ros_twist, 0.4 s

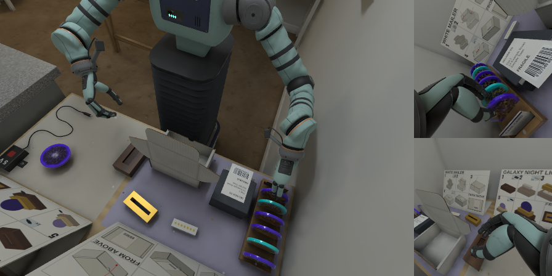R 491 -42 211, -16 70 -70, 98 5 -18, 28, tips 12 19 104, 18 59 106, 3 60 105. L 491 492 114, 3 26 -97, -100 4 -2, 28, tips 13 -18 104, 17 -59 105, 3 -59 105. Base. Camera 792 312 704, -54 -11 -84, -36 93 10

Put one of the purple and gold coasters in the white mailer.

right_twist: {linear: {x: -0.002, y: 0.001, z: -0.009}, angular: {x: 0.00, y: -0.02, z: -0.01}}
right_gripper: {position: 0.028}
right_thumb: {thumb_x: 0.000, thumb_y: 0.000, thumb_z: 0.000}
right_index: {index_x: 0.000, index_y: 0.000, index_z: 0.000}
right_middle: {middle_x: 0.000, middle_y: 0.000, middle_z: 0.000}
left_twist: {linear: {x: -0.001, y: 0.000, z: -0.008}, angular: {x: 0.01, y: -0.02, z: 0.00}}
left_gripper: {position: 0.028}
left_thumb: {thumb_x: 0.000, thumb_y: 0.000, thumb_z: 0.000}
left_index: {index_x: 0.000, index_y: 0.000, index_z: 0.000}
left_middle: {middle_x: 0.000, middle_y: 0.000, middle_z: 0.000}
cmd_vel: {linear: {x: 0.000, y: 0.000}, angular: {z: 0.000}}
